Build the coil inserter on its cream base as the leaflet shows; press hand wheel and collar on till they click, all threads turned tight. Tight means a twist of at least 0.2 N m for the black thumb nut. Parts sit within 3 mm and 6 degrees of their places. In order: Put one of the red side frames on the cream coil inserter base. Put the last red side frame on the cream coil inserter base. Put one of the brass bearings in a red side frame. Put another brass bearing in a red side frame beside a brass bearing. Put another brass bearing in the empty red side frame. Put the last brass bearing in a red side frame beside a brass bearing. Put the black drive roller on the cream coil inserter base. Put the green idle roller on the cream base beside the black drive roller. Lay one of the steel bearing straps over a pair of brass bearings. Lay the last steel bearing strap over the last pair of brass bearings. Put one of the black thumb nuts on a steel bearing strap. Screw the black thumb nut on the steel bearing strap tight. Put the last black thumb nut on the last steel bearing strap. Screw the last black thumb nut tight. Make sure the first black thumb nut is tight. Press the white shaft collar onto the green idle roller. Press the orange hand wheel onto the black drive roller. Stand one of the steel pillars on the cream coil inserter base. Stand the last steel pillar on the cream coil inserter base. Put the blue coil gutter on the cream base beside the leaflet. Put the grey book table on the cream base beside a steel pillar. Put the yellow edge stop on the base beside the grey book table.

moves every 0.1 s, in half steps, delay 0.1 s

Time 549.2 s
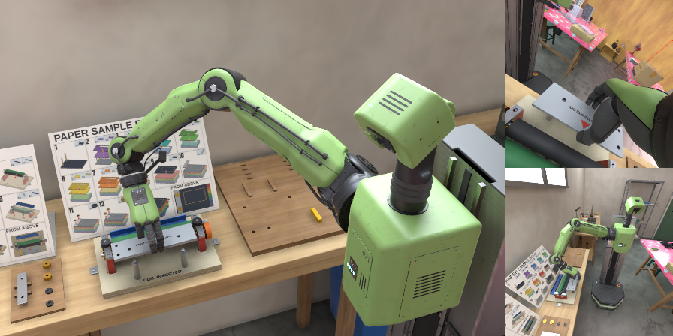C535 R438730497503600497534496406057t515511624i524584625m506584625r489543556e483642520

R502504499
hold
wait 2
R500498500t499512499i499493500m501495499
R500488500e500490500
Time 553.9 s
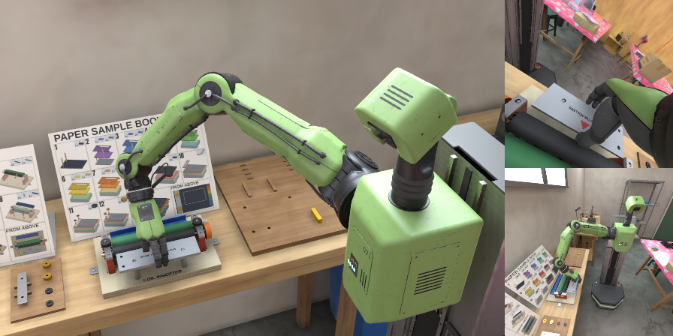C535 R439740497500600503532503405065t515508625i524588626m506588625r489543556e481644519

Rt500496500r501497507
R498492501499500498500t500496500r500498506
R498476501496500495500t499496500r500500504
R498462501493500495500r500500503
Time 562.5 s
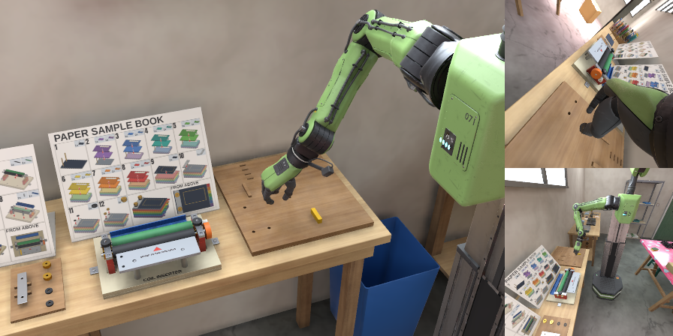C535 R518732539503595531405512470013t515527625i515566625m506544574r490541566e576630568

B449500500
B460500500
B472500500
B486500500
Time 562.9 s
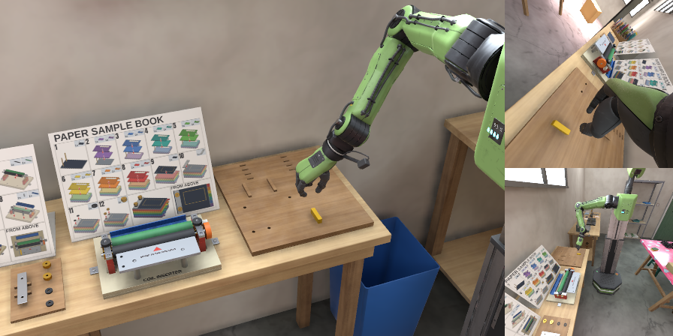C535 R539732546502595530405512470013t515527625i515566625m506544574r490541566e596630574

hold
hold
R497520504497498504500 B500500500
R503540510495496507500
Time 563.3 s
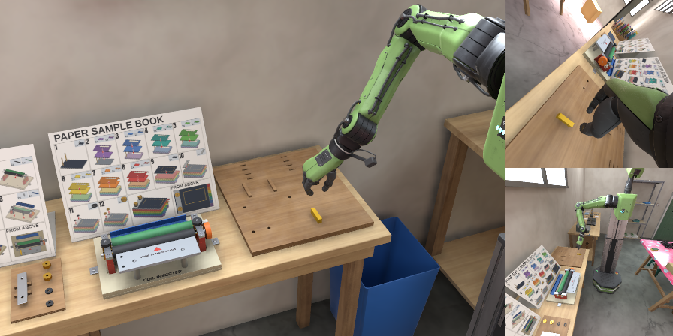C535 R542732547502595530405512470013t515527625i515566625m506544574r490541566e600630576

R511558508492496511500
R508568503494496512500
R502570495496498511500
R498560492499498507500
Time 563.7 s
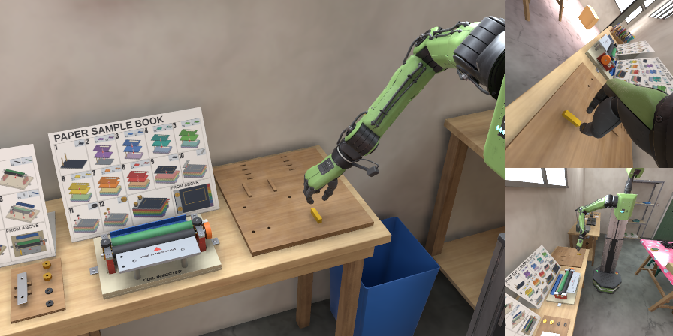C535 R543743548496596527405505468013t515527625i515566625m506544574r490541566e614646571

R499544494500500504500
R501532497500500504500
R500516500
hold
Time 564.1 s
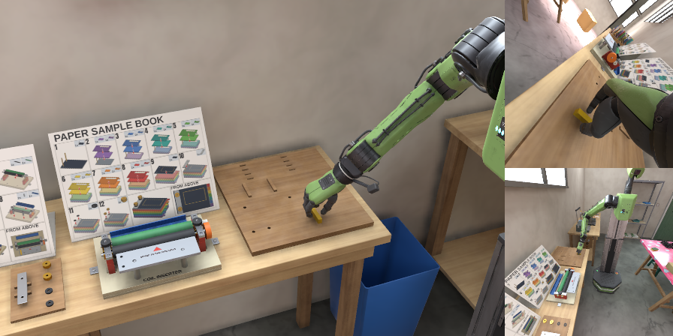C535 R542753547492596526406501467013t515527625i515566625m506544574r490541566e621658562

hold
hold
R500500500
R503500501
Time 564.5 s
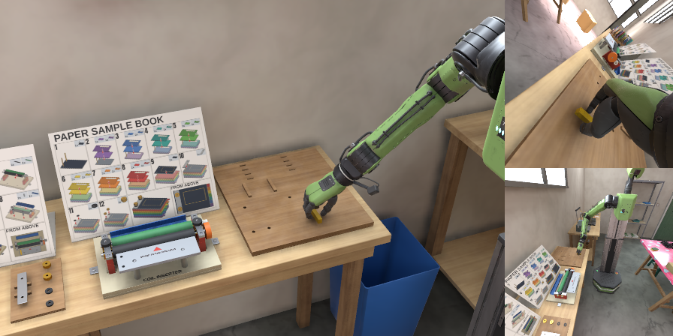C535 R542754547491596526406500467013t515527625i515566625m506544574r490541566e621659562

hold
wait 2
Rt500506500i500496501
R500500500500500500500
Rt500506500i501494500
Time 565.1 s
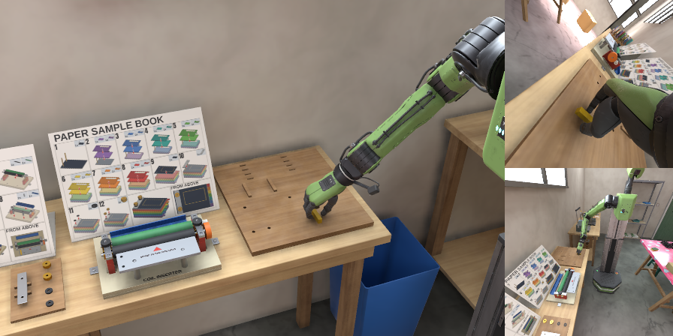C535 R542754547491596526406500467012t515528625i515566626m506544574r490541566e621659562

Rt500505500i501492500
Rt500505500i501492500
Rt500505499i501492499
Rt500502499
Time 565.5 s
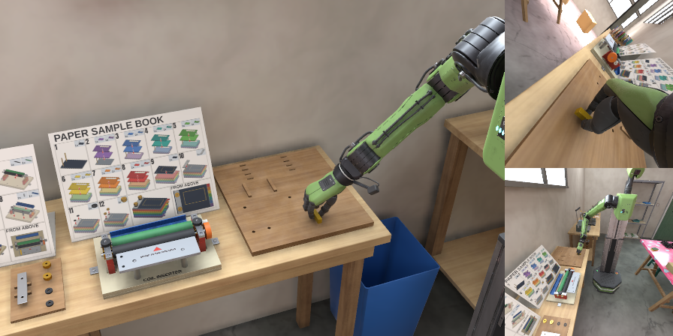C535 R542754547491596526406500467002t515535625i515560627m506544574r490541566e621659562

Rt501508497i502489496m500500499r500500499
Rt502515495i503483494m500500497r500500497
R503502501t502519493i503481492
R503498501m500500497r500500497
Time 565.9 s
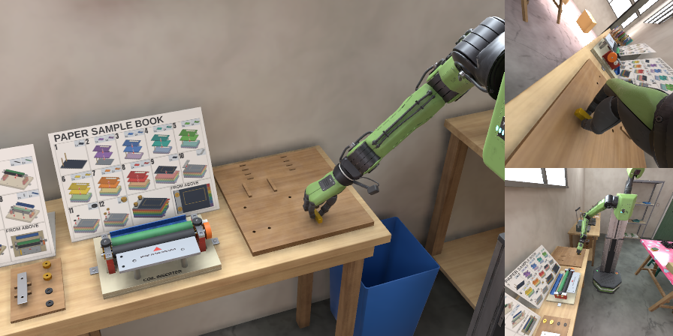C535 R542754547491596526406500467000t515535624i516557626m506544573r490541564e621659562

R503492501m500500497r500500497
R500478504501502497500t501515495i503484494m500500497
R497462512504504494500t501510497i502489496m500500497r500500497
R494440516509504491500t501508497i502491497m500500497
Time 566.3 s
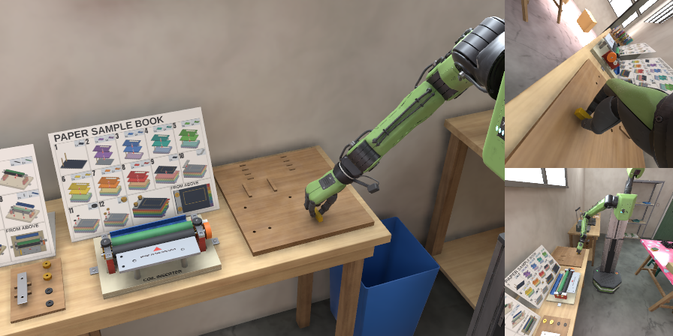C535 R542752548492596526405501468000t515536624i516557626m506544569r490541561e620657564

R491418513513508489500m500500497r500501497
R494408492513508489500t501509497i501491497m500500497
R502408457509506491500t501511497i501489496m500500497
R506432433504502498500t502513496i502488496r500501499
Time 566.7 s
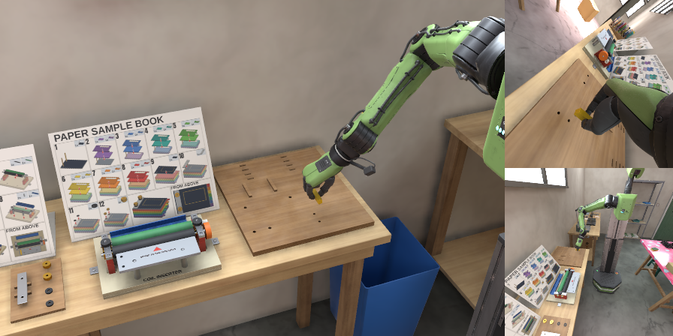C535 R541737550500594533404510472001t515535624i516557626m506544566r490542557e608639574

R498472426495496507500t502515495i503486495m500501498
R492502433486494513500t502517495i503485495
R489510441486492513500t502514496i502486495r500501499
R488508457491494509500t501508498i500491497
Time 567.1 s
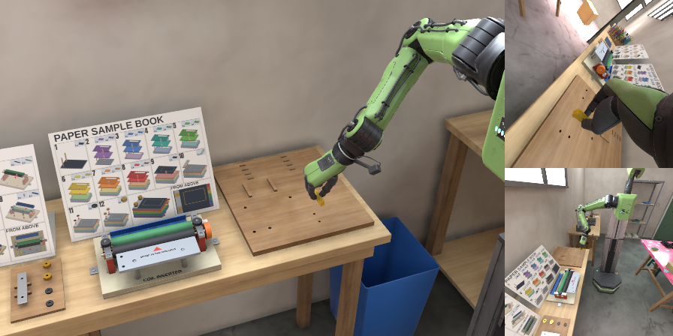C535 R540729536497595531404506471000t515536624i517557626m506545563r490543556e608640573

R489504477
hold
Rt502509497r500499501
hold
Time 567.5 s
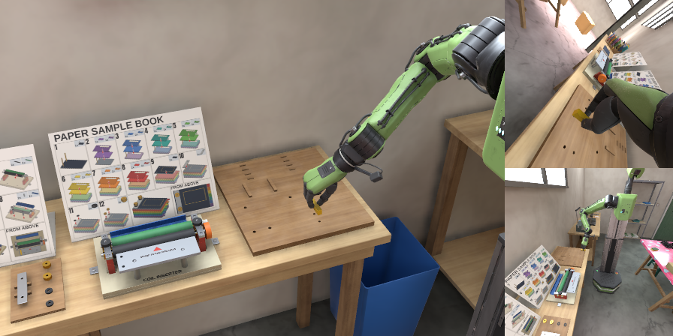C535 R538730530492596527405501469001t515535624i516558626m506545563r490543556e613648569

B502500500
B507500500
B516500500
B525500500
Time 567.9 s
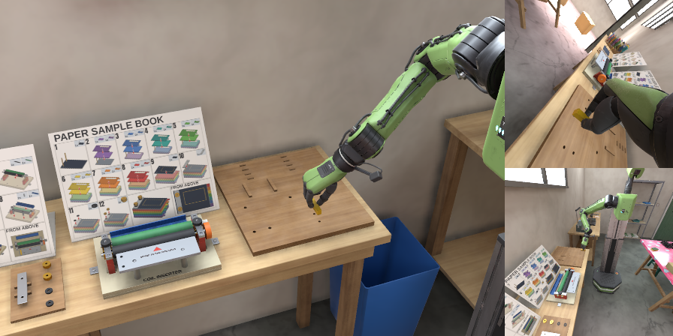C535 R538730530492596527405501469001t515535624i516558626m506545563r490542557e612648569

B534500500
B542500500
B549500500
B556500500
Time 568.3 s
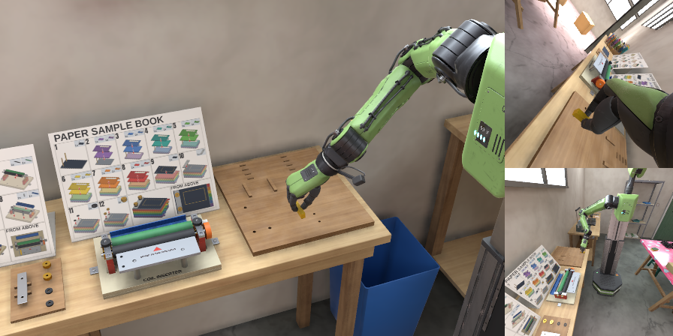C535 R525730526492596527405501469001t515535624i516558626m506545563r490542557e600648565

B561500500
B566500500
B569500499
B572500499
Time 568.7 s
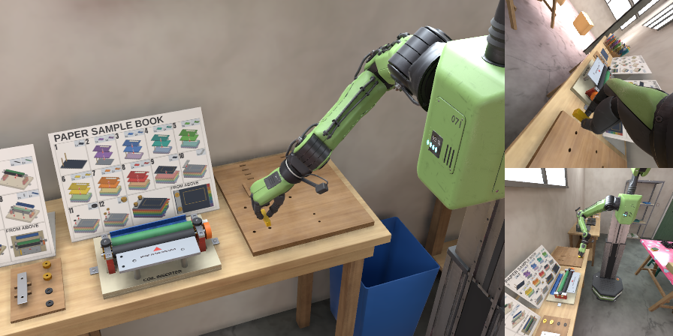C535 R502730518492596527405501469001t515535624i516558626m506545563r490542557e576648557

B574500500
B575500500
B574500500
B572500500
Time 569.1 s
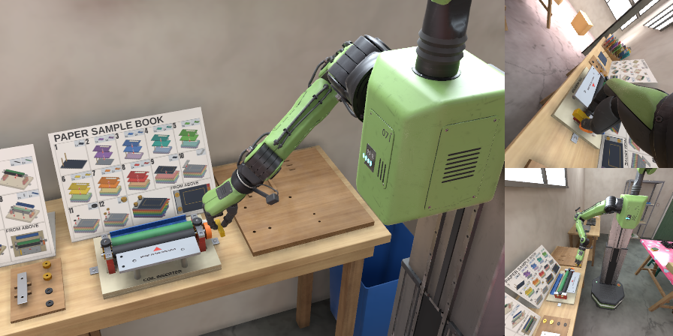C535 R473730508492596527405501469001t515535624i516558626m506545563r490542557e548648548

B569500500
B565500499
B560500499
B555500500
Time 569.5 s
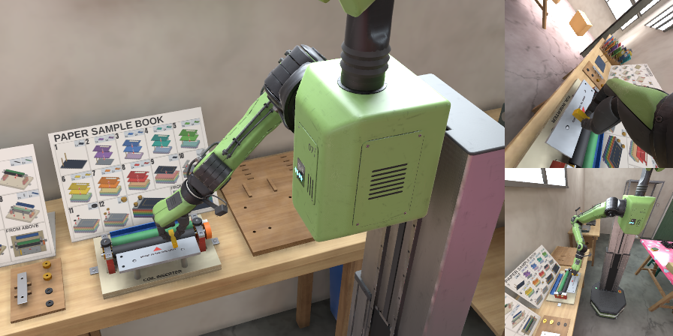C535 R445730499492596527405501469001t515535624i516558626m506545563r490542557e520648539

B548500500
B541500500
B533500500
B525500500
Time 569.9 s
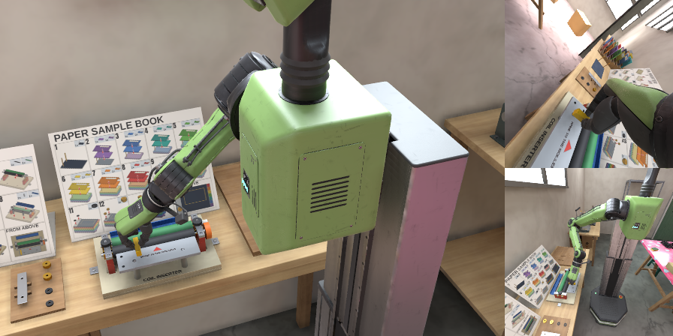C535 R426730493493596527405501469001t515535624i516558626m506545563r490542557e501648533

B516500500
hold
hold
hold
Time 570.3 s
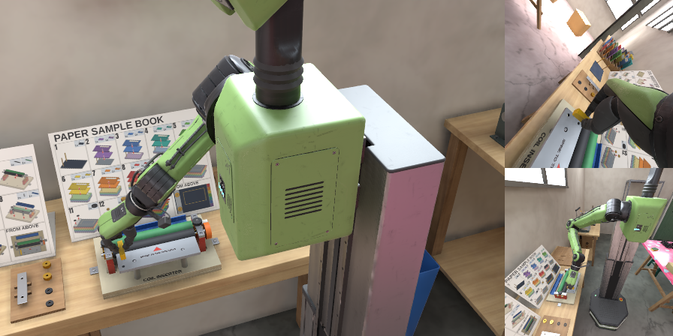C535 R419730491493596527405501469001t515535624i516558626m506545563r490542557e494648530

R497510499497500504500 B501500500
R491522495495498504500
R491524495
R496518497
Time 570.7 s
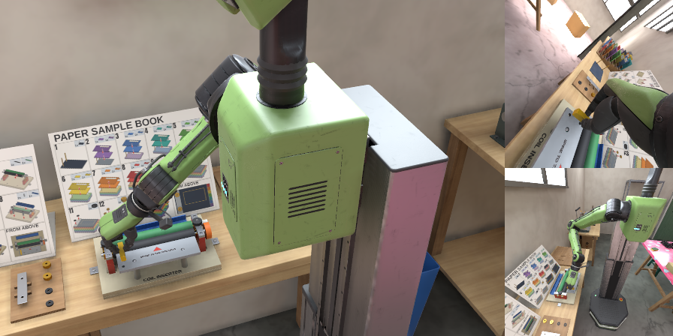C535 R419731491491596526405500469001t515535624i516558626m506545563r490542557e496651529

R502510499498500501500
R502504499
hold
hold
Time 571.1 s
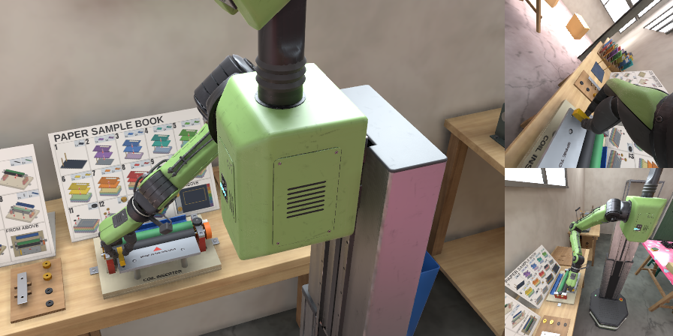C535 R418735490490597524405498468001t516535624i516558626m506545563r490542557e497654527

hold
hold
R502500499
R502502499
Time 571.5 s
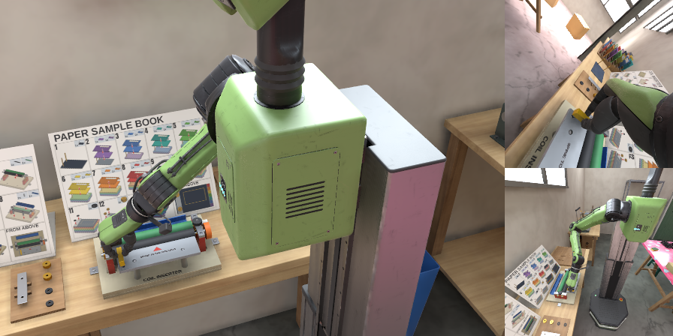C535 R418735490490597524405498468001t516535624i516558626m506545563r490542557e497654526

R500504500t503509497m500500501
R500504500500498500500
R500504500
R500502500500500500500
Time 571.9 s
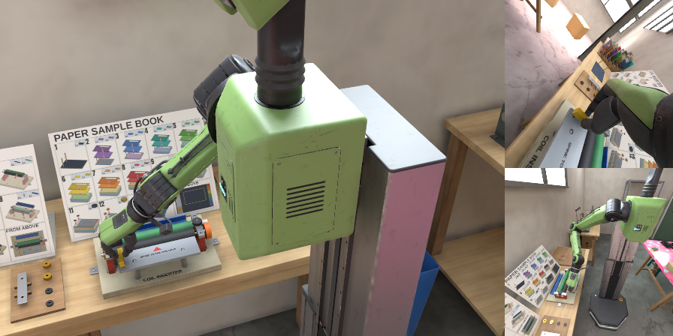C535 R418735490490597524405498468001t517535624i516558626m506545563r490542557e498654526

R500502500
hold
hold
R500500500500498500500t501512496i501489496
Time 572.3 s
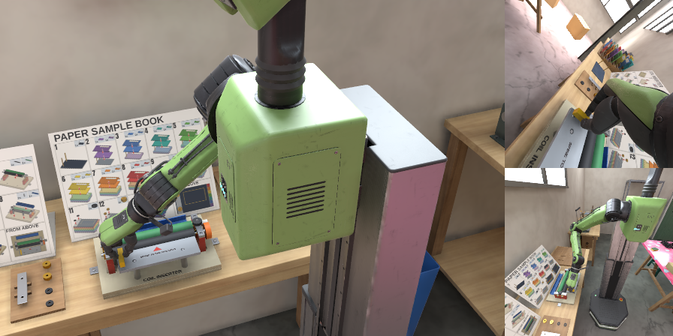C535 R418736490490597524405498468001t516535624i516557626m506545564r490542557e498655526

R500496500t502514496i502487496m500500499
R499496503502496499500t502512496i502489496r500501499
R499498503503494501500t501509497i501491497
Rt501508498
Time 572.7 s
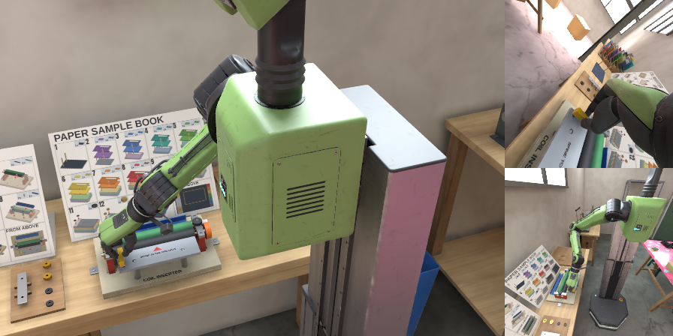C535 R418735490489596524406498466001t517536624i516558626m506545563r490543556e498654527

R500498500500498500500t501509498r500500501
Rm500500501
R499500498
hold
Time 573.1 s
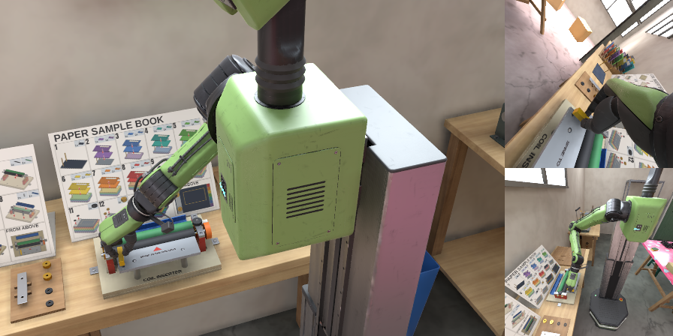C535 R418735491489596525407498464001t516535625i516558626m506545563r490543556e497653527

hold
R502498499498496501500
R504498498498492501500
hold
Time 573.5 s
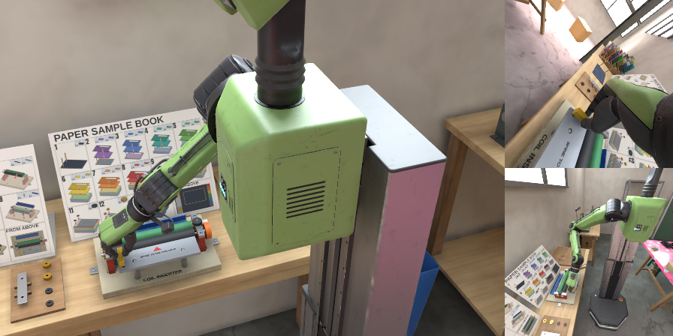C535 R418735490488596524407498463001t516535625i516558626m506545564r490543557e497653527

hold
hold
R502502499498498501500
hold
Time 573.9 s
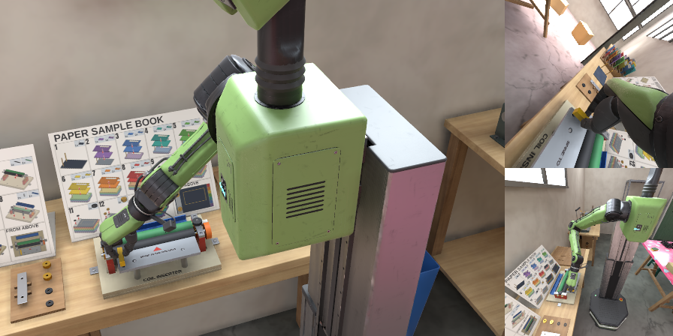C535 R418735490487596523408497461001t516535625i516558626m506545564r490543557e497652528

R501502502498498501500
hold
R500502500
Rt500509497
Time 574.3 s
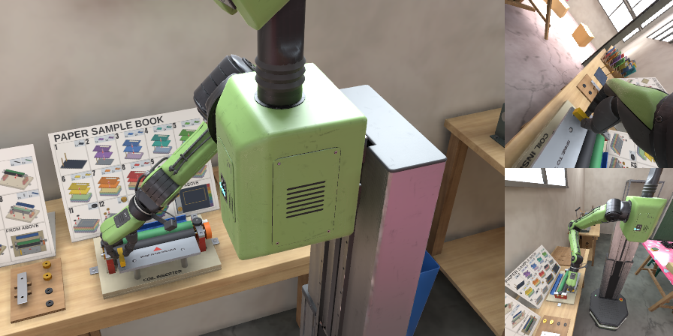C535 R418735490487597522409497459001t516535625i516558626m506545564r490543557e497651528

R500504500
hold
hold
hold
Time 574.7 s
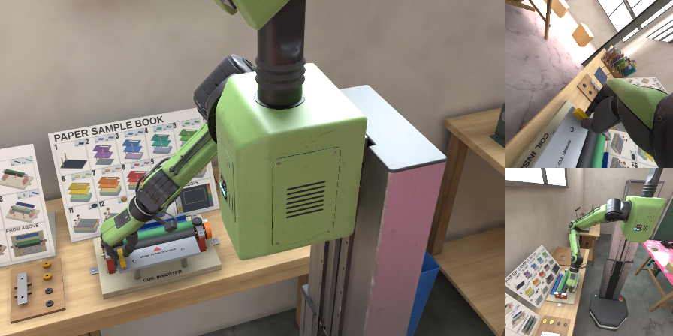C535 R418736490486597522409496459001t516535624i516558626m506545564r490543557e497652528

R501502497
hold
R502504499
R500504500
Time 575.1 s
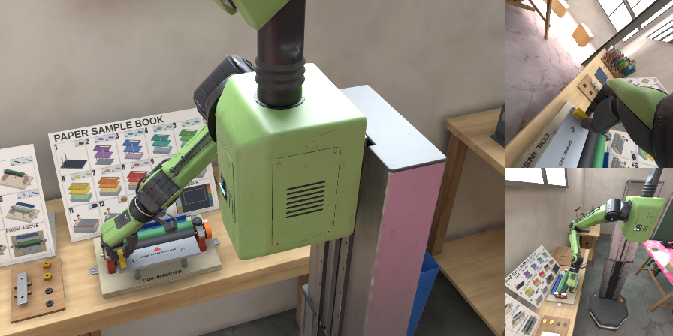C535 R418736490486597522409496459001t516535624i516558626m506545564r490543557e498652527

R500504500
R500504500
hold
R500500500502502499500
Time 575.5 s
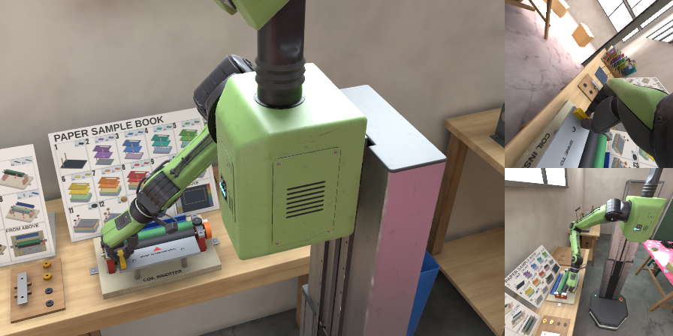C535 R418737490486597522409496460001t516536624i516558626m506545564r490543557e498653527

Rt500511497i502489497
R500502500500500500500t500509497i502490497m500500499r500500499
hold
Rt500510497
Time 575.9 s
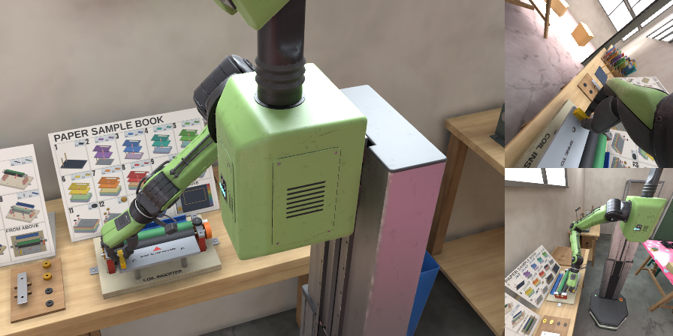C535 R418737490486596522408496460001t516536624i516558626m506545563r490543556e498654527

R500500500t501512496i502488496
Rt500510497i501490497
Rt500503499i500497499
Rt500499500i500501500
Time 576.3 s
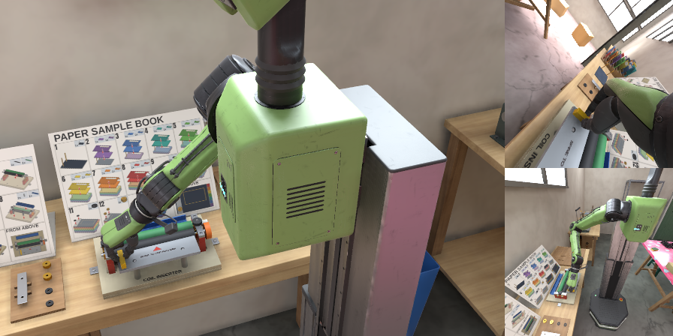C535 R418737490486596522408496460001t515536624i516558626m506545563r490543556e498654527

Rt500498500i500502500
Rt500497500i500503500
Rt500496500i500504500
Rt500495500i499506499m500498503r500498504
